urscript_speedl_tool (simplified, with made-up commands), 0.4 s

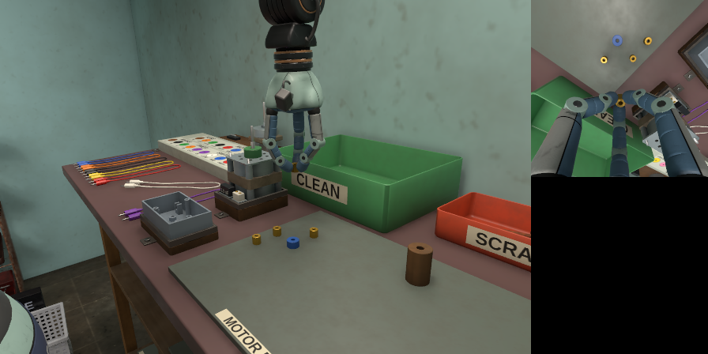R 43 175 599, 0 100 0, -73 1 69, 8, tips 0 -11 146, 11 7 146, -11 6 146. Base. Camera 300, -1 31 95, 100 5 0

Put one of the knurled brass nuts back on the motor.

speedl(in_tool([-0.081, 0.164, -0.103, 0.00, 0.00, -0.68]), a=5)
rq_move(255)
set_thumb([0.000, 0.000, 0.000])
set_index([0.000, 0.000, 0.000])
set_middle([0.000, 0.000, 0.000])
set_base([0.000, 0.000, 0.000])
